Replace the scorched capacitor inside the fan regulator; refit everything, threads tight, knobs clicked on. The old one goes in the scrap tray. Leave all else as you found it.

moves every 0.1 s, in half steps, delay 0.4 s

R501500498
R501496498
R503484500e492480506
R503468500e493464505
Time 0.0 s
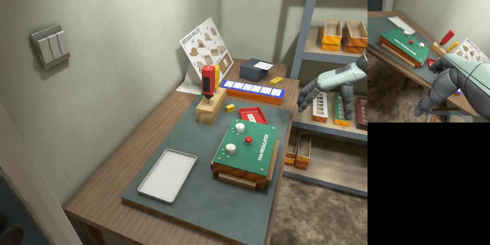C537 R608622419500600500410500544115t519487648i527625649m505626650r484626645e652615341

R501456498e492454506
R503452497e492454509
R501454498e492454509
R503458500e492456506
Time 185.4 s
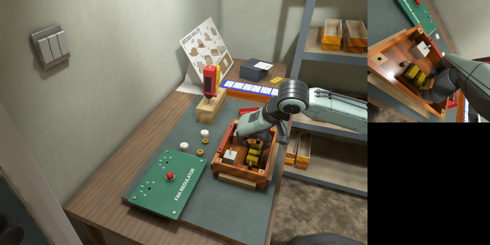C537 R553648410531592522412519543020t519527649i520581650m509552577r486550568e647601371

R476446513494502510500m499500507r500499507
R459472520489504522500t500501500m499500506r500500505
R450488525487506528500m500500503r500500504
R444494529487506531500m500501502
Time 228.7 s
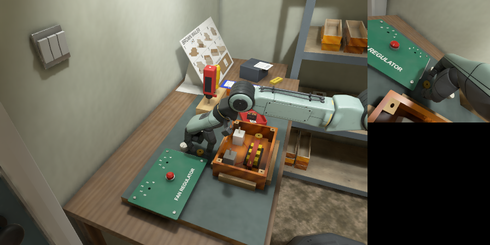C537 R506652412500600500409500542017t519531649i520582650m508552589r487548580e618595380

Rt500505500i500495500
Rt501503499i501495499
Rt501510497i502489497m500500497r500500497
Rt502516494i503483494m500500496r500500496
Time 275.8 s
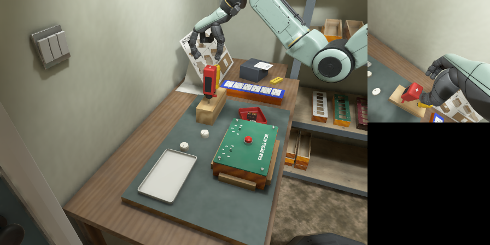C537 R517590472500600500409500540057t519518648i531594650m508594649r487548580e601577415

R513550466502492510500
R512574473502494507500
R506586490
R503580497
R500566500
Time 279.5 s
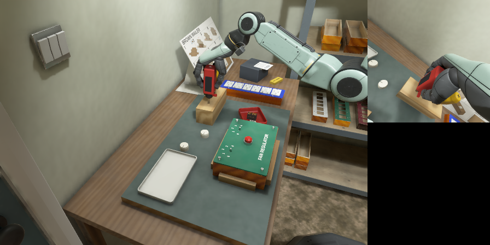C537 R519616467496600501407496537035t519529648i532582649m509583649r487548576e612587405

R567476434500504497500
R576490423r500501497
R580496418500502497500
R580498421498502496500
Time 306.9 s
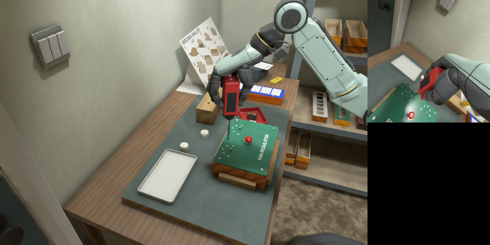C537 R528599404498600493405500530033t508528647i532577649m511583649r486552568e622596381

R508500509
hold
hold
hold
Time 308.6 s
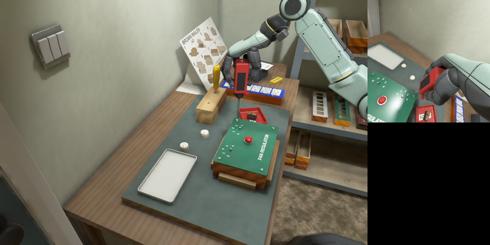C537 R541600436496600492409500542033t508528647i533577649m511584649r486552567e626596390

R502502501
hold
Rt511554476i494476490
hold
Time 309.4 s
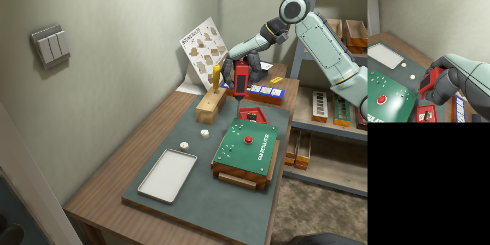C537 R541602435496600492409500542033t508528647i532577649m510584649r486552568e627596389

R502522501
R500522500
Rt518555475m497473488
hold
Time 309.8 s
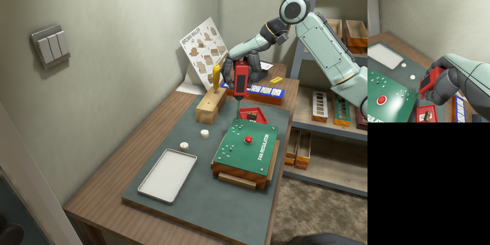C537 R541602435496600492409499542033t507528647i531577649m510584649r486552567e627596389

R502522501
hold
hold
R500522497498500499500
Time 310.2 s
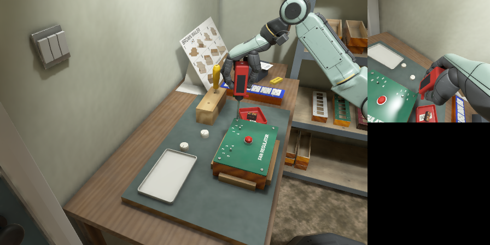C537 R541602435496600493409499542034t509528647i531578649m510583649r486552567e627596389

hold
hold
R500522500
hold
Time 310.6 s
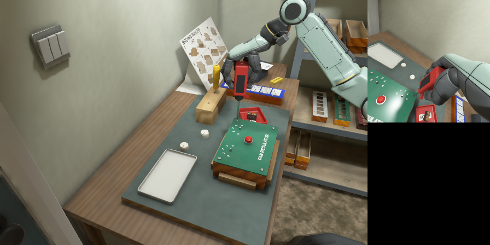C537 R541602436496600493409499542034t510528647i531578650m509583649r486551567e627596389

hold
hold
hold
hold
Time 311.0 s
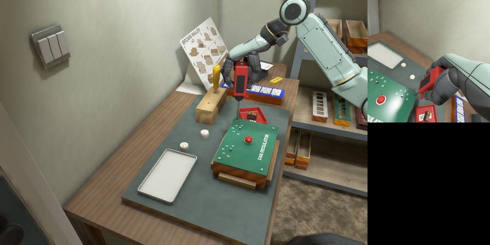C537 R541603436496600493409499542034t510528647i531578650m509583649r486551567e627597388

R501522498
hold
hold
hold
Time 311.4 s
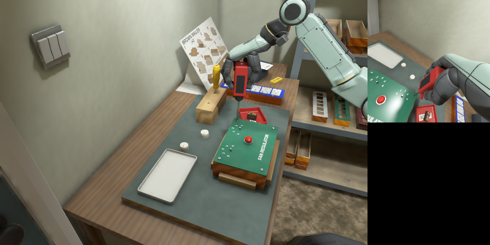C537 R541603436496600493409499542034t510528647i531578650m509583649r487551567e627597388

hold
hold
R498520499
hold
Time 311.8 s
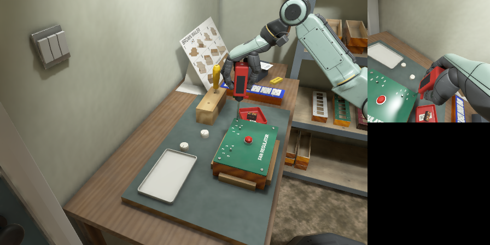C537 R541603436496600493409499542034t510528647i531578650m509583649r487551567e627597388

hold
hold
hold
hold
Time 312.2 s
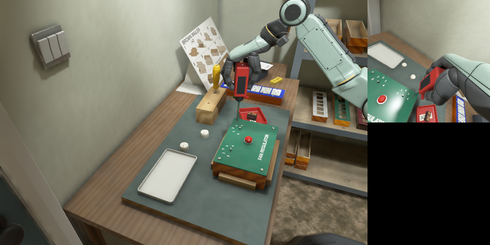C537 R541603435496600492409499541033t507528647i531576649m510583649r486552567e627597388

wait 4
R502512501500492500500
R502504501500480500500
R500498500501476498500
R500494500501476498500
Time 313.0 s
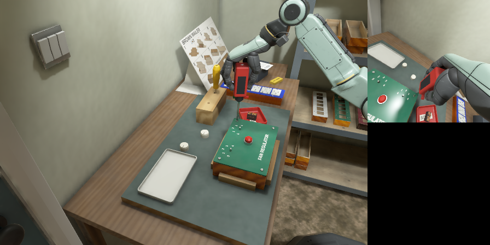C537 R541603435496600492409500541033t507528647i531577649m510583648r486552567e627596389

R501492498500480500500t514555475i496473489m498473489
R501492498499486502500
R501494498500488500500
R500496500500488500500
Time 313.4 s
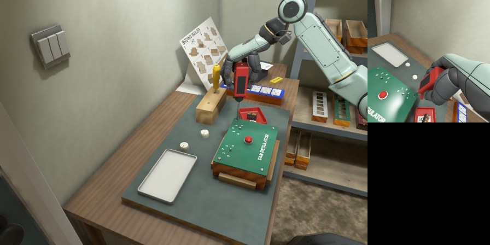C537 R541603435498600492404500529034t510528647i531578649m509583649r487551568e626596391

R500498500500490500500
R500498500500490500500t513555475
R502498501500488500500
R503496500500490500500
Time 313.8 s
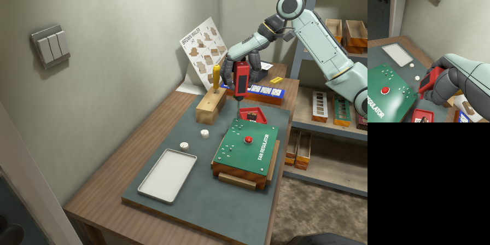C537 R541602435499600492401500516034t510528647i530578649m510583649r487551568e625595393

R501498498500494500500
R500498500
Rt512555475
hold
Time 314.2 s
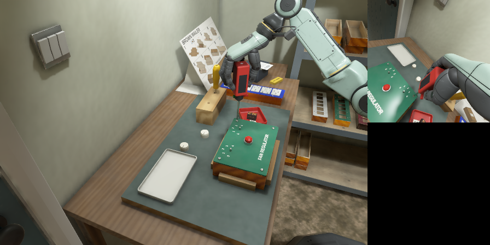C537 R541602435499600492400500507034t510528647i530578649m510583649r487551568e624594395

hold
R500496500
R500492500
R498488499
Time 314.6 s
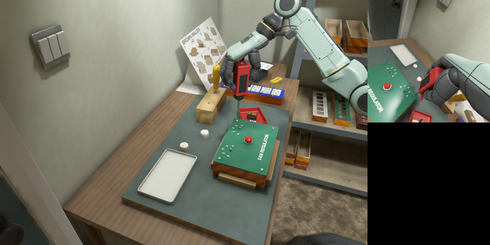C537 R541602435500600492400500505034t509528647i529578649m510583649r487551568e624594395

R498486499
R495480506500506500500
R487478515500512500500
R475484529500520500500
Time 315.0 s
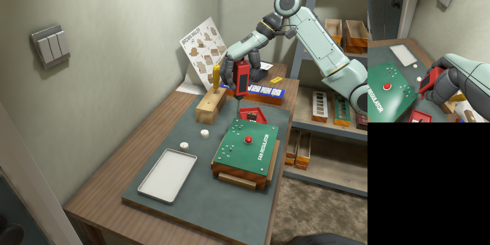C537 R541601435500600491400500505034t508528647i529578649m510583649r487552567e623594396

R465494538500528500500
R462498541500532500500t512554476i498474490
R462498541502534501500
R462496541502534501500
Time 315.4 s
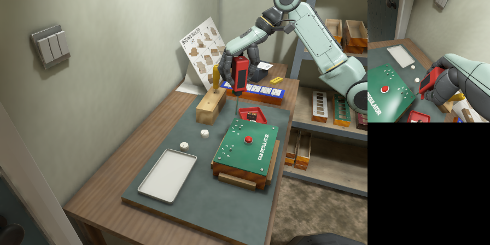C537 R539598437499600491400500509034t508528647i529578649m510583649r487552567e621593397

R462496541502532501500
R462498541502532501500
R461498540502532501500i496477490
R462500539503528500500
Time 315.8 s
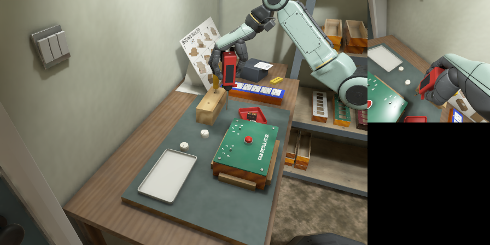C537 R531597446497600491405500532033t507528647i532577649m511583649r487552568e616590400

R464500540503522500500
R465504538502512501500
R470504535
R483502520
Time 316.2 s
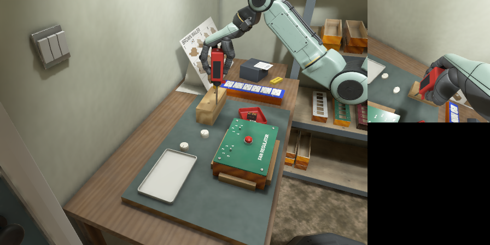C537 R522597455495600492416500554033t507528647i532577649m511583649r487552568e610587402

hold
R501496498
hold
Rt514554476
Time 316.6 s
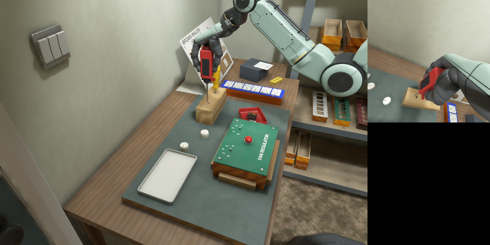C537 R515598463495600493422500563033t507528647i533576649m512583649r486552568e604583406

hold
hold
hold
hold
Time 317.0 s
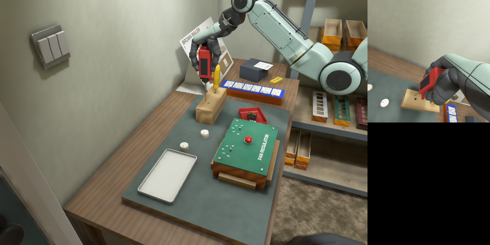C537 R514598464494600493422500562033t507528647i533576649m512583649r486552568e604582406

hold
hold
Rt515555476
hold
R501496498
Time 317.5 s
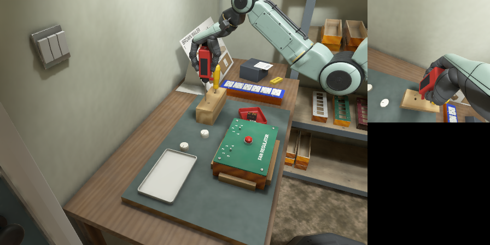C537 R514599464494600493422500562033t507528647i533576649m512583649r486552568e604582406

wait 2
R513506509498502499500
R523512517498506499500
R518512513
R507508504
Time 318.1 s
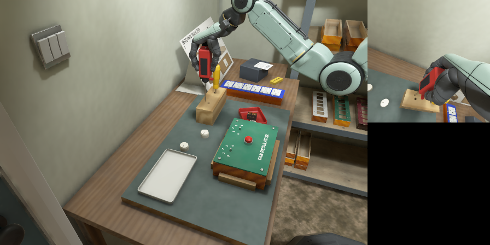C537 R514598464494600493422500562033t508528647i533577649m512584649r486552568e604582406

R500506500
R498506499
R500508500
R503510500
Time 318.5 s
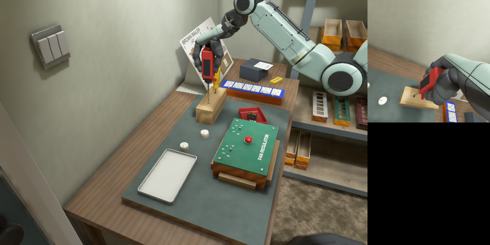C537 R517601466495600493424501565033t508528647i533577649m512584649r486552568e606583406

hold
hold
Rt516555475i494476490
hold
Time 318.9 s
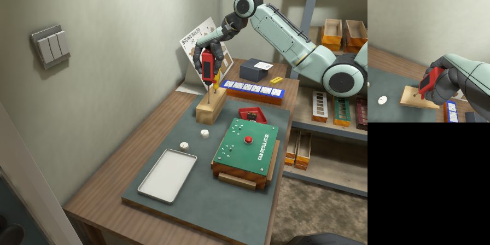C537 R517603466495600493424501564033t508528647i533577649m512584649r486552568e606584406

R500502500
R500520500
R501540498
R501546498
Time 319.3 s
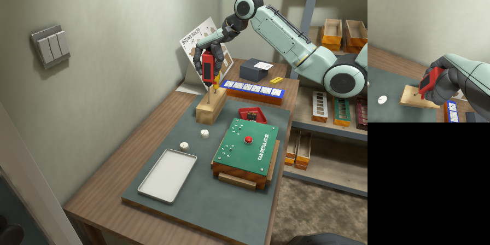C537 R517604466495600493424500564033t508528647i532577649m511583649r486552568e607584406

R500544500
R502534501
R503526500
R501514498
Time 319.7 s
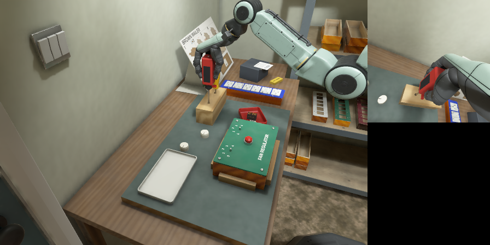C537 R517609466495600493424501564034t508528647i531578649m511583649r487552568e608585405

hold
Rt514555476
hold
Rt510543485i498481493m497479492
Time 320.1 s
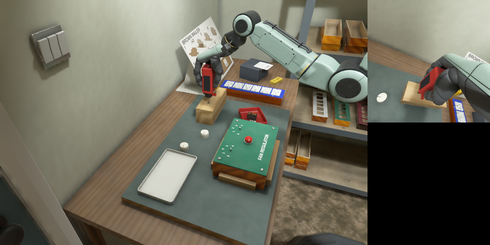C537 R517617467495600493424501564034t509528647i531578649m511583649r487551568e610587403

Rt503515497i499493498m499492498
Rt501500500i500501500m501500500
Rt501500500i499501500m500501500
Rt500500499i499501500
Rm500501500
Rt500498500i500502500m500502500
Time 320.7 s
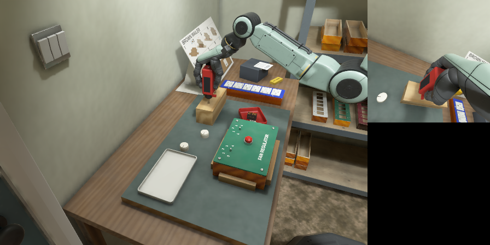C537 R517618466494600493424500564034t508527647i531578649m511584649r487551568e610587403

Rt504494501i500507500m499507500r500499502
Rt509492501i500513500m498510500r500498507
Rt509493501i500513500m498511500r500499508
R500502500t506493501i500511500m499511500r500499507
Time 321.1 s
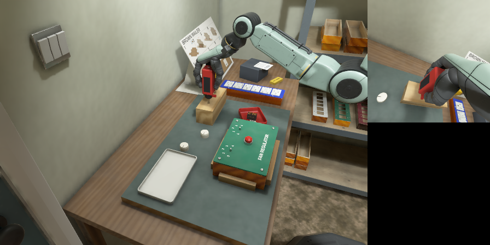C537 R517618466494600493424500564039t508525647i531580650m511586649r487551568e610587403

Rm499506500r500499505
Rr500499504
Rt501500500m499499500
R500494500i500501500m500498500
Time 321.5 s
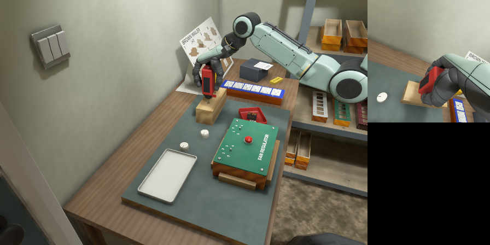C537 R517618466495600493424500564057t516518648i531592650m509596649r487550574e610587403

R500466500m500497500
R500436500
R500416500
R500408500
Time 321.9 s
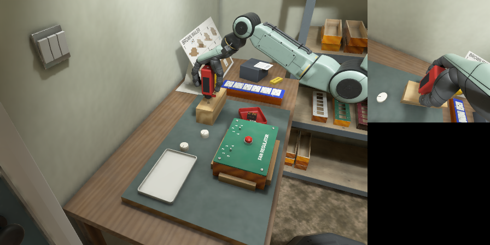C537 R517618466495600493424501564068t518513648i531598650m508602649r487549579e610587403

R500418500
R500440500
R500470500
R500490500
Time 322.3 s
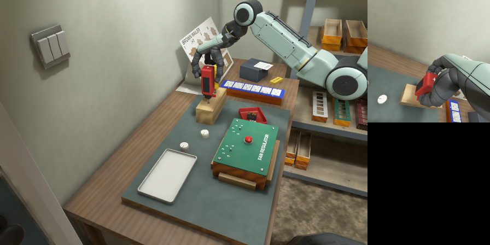C537 R517606466494600493424500565066t519514648i531598650m508599649r487549580e607585405

hold
hold
hold
hold
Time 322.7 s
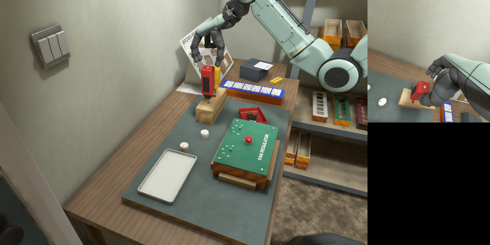C537 R517592466494600493424500565066t519514648i531599650m508599649r487549580e603581408

R495510475t501504500i500496500m500497500
R490520444t501507500i500493500m500494500
R487526423t500510500i500490500m500491500
R484530413t500509500i500495500m500490500
R484540413t500503500i500495500m500501500
R485550422498498499500t500502500i500496500
